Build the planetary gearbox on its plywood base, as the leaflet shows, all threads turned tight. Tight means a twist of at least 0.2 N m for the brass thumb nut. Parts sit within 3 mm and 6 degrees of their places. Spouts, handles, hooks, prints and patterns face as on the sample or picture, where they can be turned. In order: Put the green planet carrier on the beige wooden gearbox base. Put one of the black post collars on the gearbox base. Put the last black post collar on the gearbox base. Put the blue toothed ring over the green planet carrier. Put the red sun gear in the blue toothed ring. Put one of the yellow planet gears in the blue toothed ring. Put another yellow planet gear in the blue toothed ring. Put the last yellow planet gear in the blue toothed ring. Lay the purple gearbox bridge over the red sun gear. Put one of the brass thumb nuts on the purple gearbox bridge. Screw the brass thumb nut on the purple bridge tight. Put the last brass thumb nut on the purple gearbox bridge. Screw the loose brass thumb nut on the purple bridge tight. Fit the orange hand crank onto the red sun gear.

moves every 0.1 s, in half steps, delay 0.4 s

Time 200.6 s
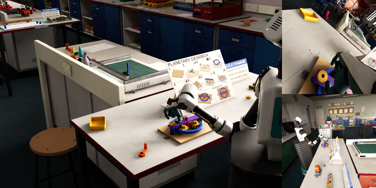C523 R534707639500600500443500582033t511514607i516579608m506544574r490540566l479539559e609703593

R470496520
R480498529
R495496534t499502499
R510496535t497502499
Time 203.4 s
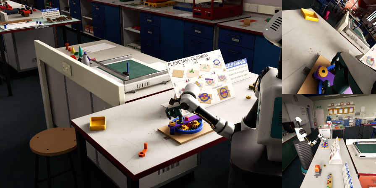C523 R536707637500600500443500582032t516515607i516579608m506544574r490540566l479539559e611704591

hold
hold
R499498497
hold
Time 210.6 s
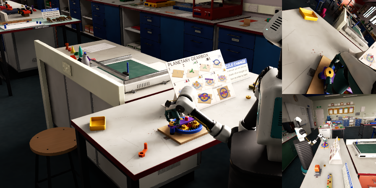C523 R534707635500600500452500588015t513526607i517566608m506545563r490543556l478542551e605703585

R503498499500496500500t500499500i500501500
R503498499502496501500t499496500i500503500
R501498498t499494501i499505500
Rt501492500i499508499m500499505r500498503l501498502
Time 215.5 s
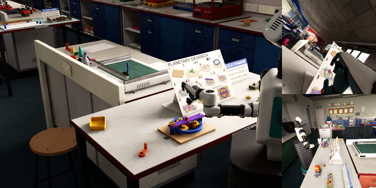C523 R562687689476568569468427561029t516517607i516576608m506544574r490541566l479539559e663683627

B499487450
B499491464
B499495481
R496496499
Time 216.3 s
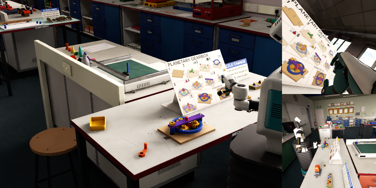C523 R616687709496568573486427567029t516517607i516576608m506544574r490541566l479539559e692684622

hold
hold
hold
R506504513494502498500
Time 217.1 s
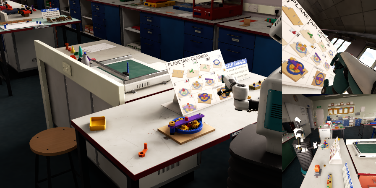C523 R616688710496569572486428568029t516517607i516576608m506544574r490541566l479539559e693682623

R548530573467508491500
R554530573465506491500
R558528572465504493500
R565528570464504494500
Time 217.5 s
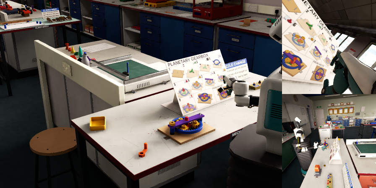C523 R622693720502579562486439578029t516517607i516576608m506544574r490541566l479539559e694673631

R568530567465504497500
R575528561466502499500
R579530554465502503500
R579524541470502507500
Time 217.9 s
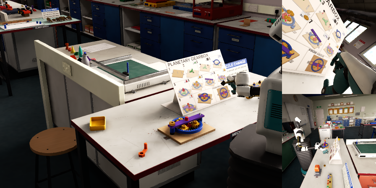C523 R637701736509593536487465593029t516517607i516576608m506544574r490541566l479539559e693665638

R575520529476504509500
R565514519482504509500
R553512511484502510500
R538506506489502507500
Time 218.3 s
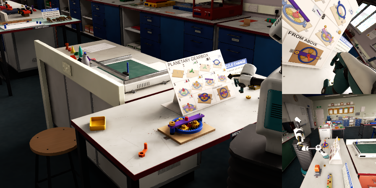C523 R651707746508598515489486598029t516517607i516576608m506544574r490541566l479539559e687662643

R525502502494502504500
R511500497
hold
hold
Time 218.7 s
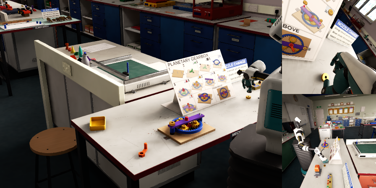C523 R664711750501600502491498600029t516517607i516576608m506544574r490541566l479539559e683660646

hold
hold
R500494494
R501494492
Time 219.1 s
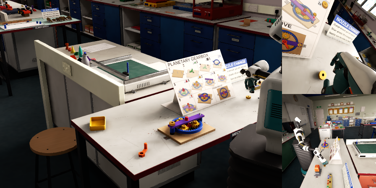C523 R666712751500600500491500600029t516517607i516576608m506544574r490541566l479539559e683660646

R501494492500500500500
hold
hold
R500514494
R500532494
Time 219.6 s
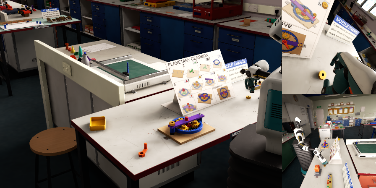C523 R666712750500600500491500600029t516517607i516576608m506544574r490541566l479539559e684659646

R499542496
R499538497
R499532496500500500500
R500520494
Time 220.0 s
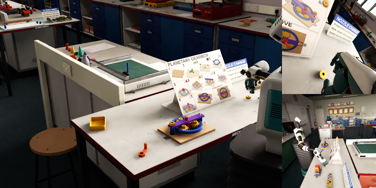C523 R666715750500600500491500600029t516517607i516576608m506544574r490541566l479539559e682661646

R500506494
hold
R499496496
hold
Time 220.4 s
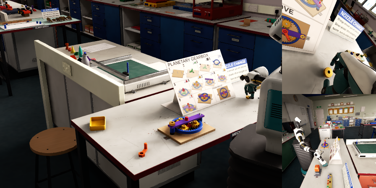C523 R666723750500600500492500600029t516517607i516576608m506544574r490541566l479539559e677665646

hold
Rt500505500i500495500
R500494494
Ri500495500
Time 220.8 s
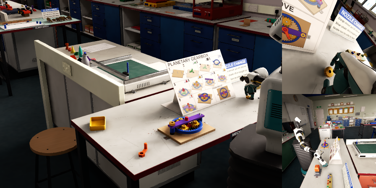C523 R666723750500600500491500600029t516517607i516576608m506544574r490541566l479539559e677665646

Rt501503500i501495500
Ri501495500
Ri501495500
Rt500503500i500495500
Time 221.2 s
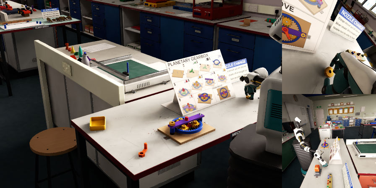C523 R666723750500600500492500600022t516521607i517571608m506544574r490541566l479539559e677665646

Rt500504500i500499500
Rt500501499i500498499
Rt500504497i501495497m500500498r500500498l500500498
Rt501508497i502491496m500500497r500500497l501500497
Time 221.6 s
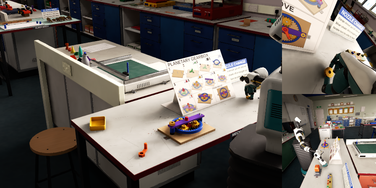C523 R666723750500600500492500600018t517523607i518566608m506544574r490541566l479539559e677665646

Rm500500497
Rt501509497i502489496m500500497r500500497l501501497
Rt500509497m500500497r500500497
Rm500500497l500500498
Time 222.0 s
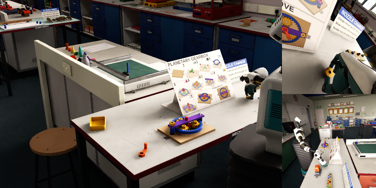C523 R666723750500600500492500600016t517525606i518566608m506544572r490541563l479539557e677665646

Rt500505498i501492497m500500497r500500497l500500498
Rt499503499i500494498m500500497l500500498
R499494496m500500497r500501497l500501498
R496478492500498500500m500500497
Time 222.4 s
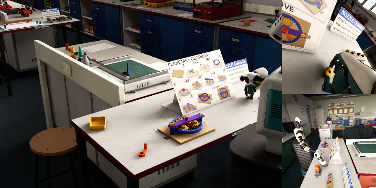C523 R666723750500600500491500600015t518525607i518566608m506544568r490541560l479540554e677665646

R487464487500496500500m500501498l500501499
R465458472498488499500t500503498r499501499l500501499
R441464455496478501500
R421470445494472500500t500504498i501493497m500500499r499501499
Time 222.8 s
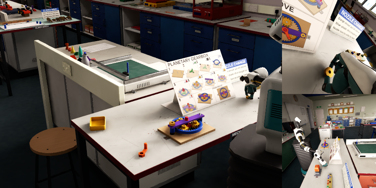C523 R665721750500600500491500600015t517525607i517566608m506544564r490541557l479540552e678664646

R415472438494470500500t500505498i502492496r500501499
R409474436494468500500t500506498i502491496
R412476435494466500500t500507497i502490495
R412476435494468500500t500508497i502489495
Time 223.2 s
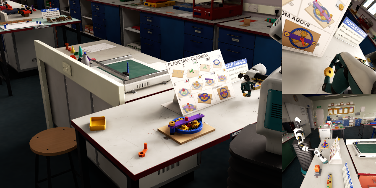C523 R653715742501600497475503597016t517525607i517566608m506545563r490542556l478541551e687660644

R412476435494468498500
R411476433494466498500
R414478434496468499500
R416478430498468499500
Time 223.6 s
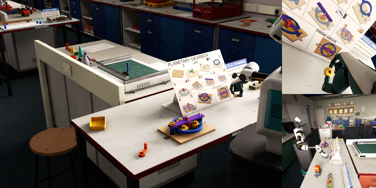C523 R634711729503600493454507588015t517525607i518566608m506545563r490543556l478541551e691657643

R417478426498468499500
R420478423500468500500
R423478422500470500500
R426480419501470503500
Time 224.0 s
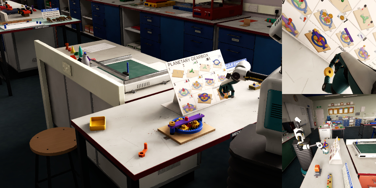C523 R617707715506600493435509575015t517525607i518566608m506545563r490543556l478541551e687663643

R429482415501470503500
R432486412503468503500
R433486410503468503500
R435488411503470505500
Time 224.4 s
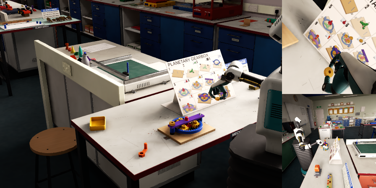C523 R603703701507600494421509561015t517525607i518566608m506545563r490543556l478541551e680672640

R436492414502470507500
R442494420502472507500
R449496426501474504500
R457496439501478504500
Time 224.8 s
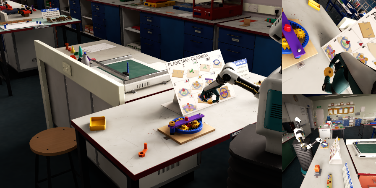C523 R587701681505600499408505540015t517525607i518566608m506545563r490543556l478541551e670683635

R466496451499482504500
R476498465499488502500
R483498475499492502500
R492496487
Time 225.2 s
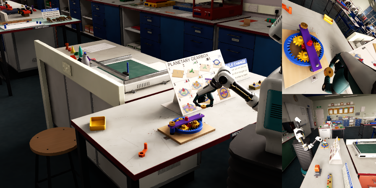C523 R578701668501600500403501524015t517525607i518566608m506545563r490543556l478541551e658692626

R497496495
hold
hold
hold
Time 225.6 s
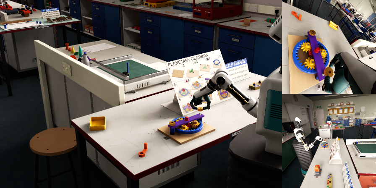C523 R574701663500600500402500518015t517525607i518566608m506545563r490543556l478541551e653695623

hold
R500498500
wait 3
R499498497
R499502496503500499500
R501504496
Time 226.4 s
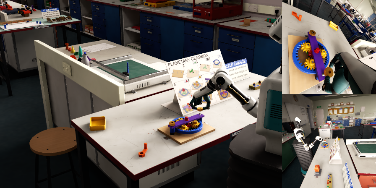C523 R574701664500600500402500518015t517525607i518566608m506545563r490543556l478541551e653695623

R501506496
R501504498503500499500
R501504498
R501506498
R499508496
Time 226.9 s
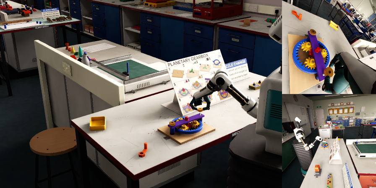C523 R574702663500600501402500518015t517525607i518566608m506545563r490543556l478541551e653695622

R499508496
R499508497
R501506498502500501500
hold
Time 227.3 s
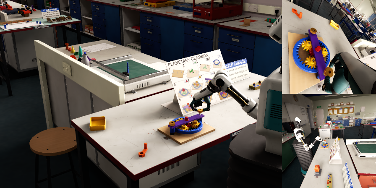C523 R574704664501600502402501518015t517525607i518566608m506545563r490543556l478541551e653696621

hold
Rt500506498i500492496
Rt500502499i500497499
Rt500499500i500501500
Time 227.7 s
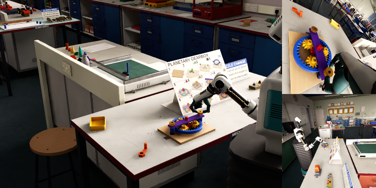C523 R574706663500600502402500518015t518525607i518566608m506545563r490543556l478541551e654697620

Rt500496500i501503500
Rt499494500i500505500
Rt497488502i498513500m500499505r500499502l500499502
Rt498492501i498511500m500498507r500498506l501498505
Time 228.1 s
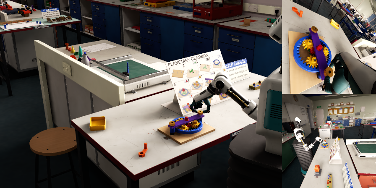C523 R574706663501600502402500518016t518525607i517567608m506545563r490543556l478541551e654697620

Rt499496500i498507500m500499509r500499505l500499504
Ri499501500m500500506r500499503
Rm500501504r500500502l500500502
R499496497i500499500r500500502
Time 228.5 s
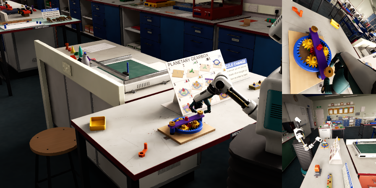C523 R574706664501600502402500518029t516516608i517576608m506544565r490542557l478541552e654697620

Rr500500502
Rm500500501r500500502l501500502
Rr500500502
Rr500500502
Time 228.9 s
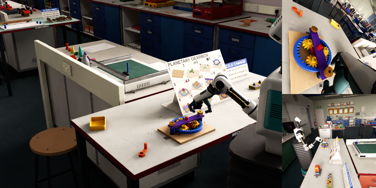C523 R574706663501600502402500518032t516515608i516579608m506544574r490541564l478540558e654697620

R499498497l500500501
R495502496497500501500r500499501
R491504495496500501500
R485502489
R477500482
R471498480
R468498483
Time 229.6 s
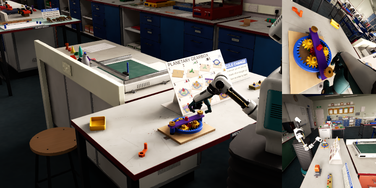C523 R574707663500600501402500518032t516515608i516579608m506544574r490540566l478540559e653697619

R465496493
R465496505t499502500
R470496520t498502500
R479498531t496502499
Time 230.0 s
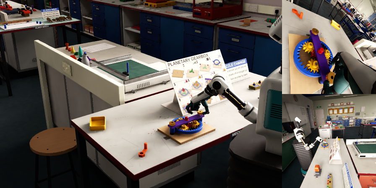C523 R568707660500600500402500518033t517514608i516579608m506544574r490540566l478540559e644699614

R494498538t493502499
R507498542t492502499
R520504540500496500500t489503500
R532512532t489499500
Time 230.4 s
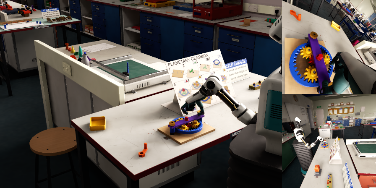C523 R563707661500600500402500518033t522514608i516579608m506544574r490540566l478540559e637698614

R539514511t491496500
R539512492t493495501
R529500476t499497501
R520494466t504498501
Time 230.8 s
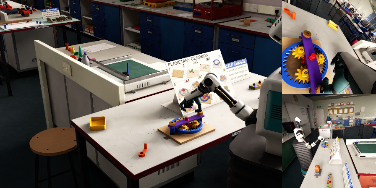C523 R564705669501600500402501518027t516520606i516579608m506544574r490540566l478540559e640695620

R506496464t506500500
R492496466
R478498470t504500500
R469496479t503501500
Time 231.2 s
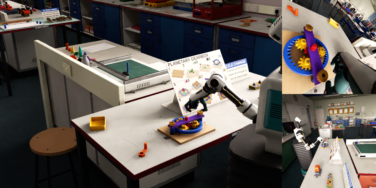C523 R571707666500600500402500518032t511515608i516579608m506544574r490540566l478540559e650697620

R463496492
R462498506
R468498519
R480498529t497502499
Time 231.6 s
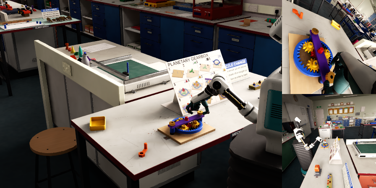C523 R569707660500600500402500518033t517514608i516579608m506544574r490540566l478540559e645699615

R494496536t494502499
R507498542t492502499
R520500540t489502500
R533510534t487499500
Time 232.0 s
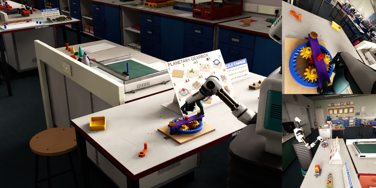C523 R562707661500600499402500518033t523514608i516579608m506544574r490540566l478540559e637698614

R539514515t488495501
R540514494t491493501
R529504476t496495501
R518494464t503498500
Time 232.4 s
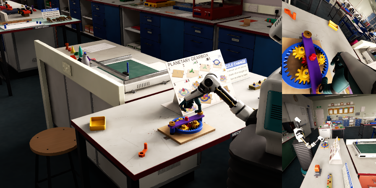C523 R563705667500600501402500519026t519521606i516579608m506544574r490540566l478540559e640695620

R504494461t506500500
R492496466
R480498472t504501500
R471498480t503502500
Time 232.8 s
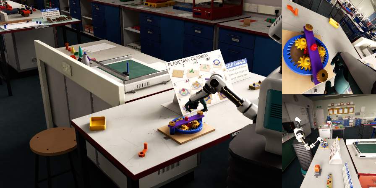C523 R571708667500600500402500518032t509514607i516579608m506544574r490540566l478540559e649697620

R463498492t502502500
R462498506
R468498519t499502500
R480498529
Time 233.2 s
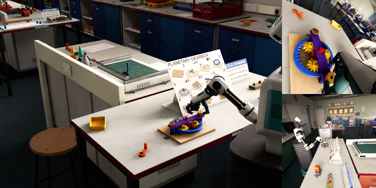C523 R569708660500600500402500518033t516514608i516579608m506544574r490540566l478540559e645699614

R494496538t494502499
R507498542t490502499
R520504540t486502499
R532512530t488498500
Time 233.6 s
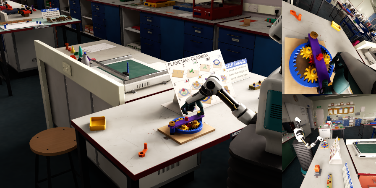C523 R562708661500600499402500518032t523514608i516579608m506544574r490540566l478540559e637698614

R539512511t492495501
R536510493t496495501
R521496488t501497501
Rt504499500
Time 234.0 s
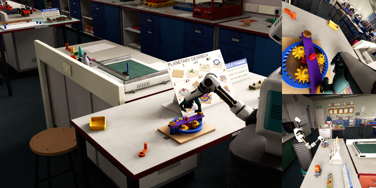C523 R564706668501600500402501519027t516520606i516579608m506544574r490540566l478540559e640695620

R499496496t505500500
hold
R501498496
R507498485t503501500
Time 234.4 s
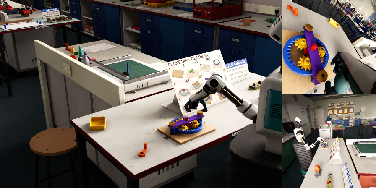C523 R570708668500600500402500518032t511515607i516579608m506544574r490540566l478540559e648696621

R511496472
R504496463t504500500
R492496461t504500500
R479496468
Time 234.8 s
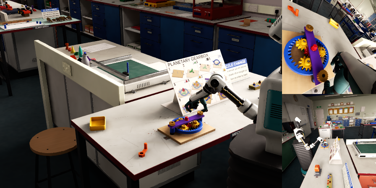C523 R570708668500600500402500518032t514515607i516579608m506544574r490540566l478540559e649696621

R468496477
R463496492
R465498505t499501500
R472498520
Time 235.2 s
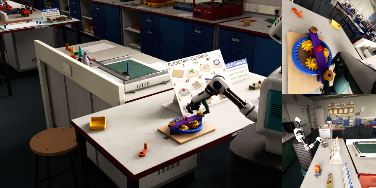C523 R570708661500600500402500518032t517514608i516579608m506544574r490540566l478540559e647699616

R482498528t497501500
R494496536
R508500540t490502500
R520502540t486502500
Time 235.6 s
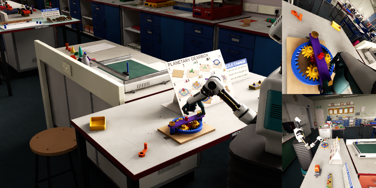C523 R564708660500600500402500518032t520514608i516579608m506544574r490540566l478540559e638699614

R533510528t487498500
R539512509t491495501
R540510492t494494501
R529498476t500496501
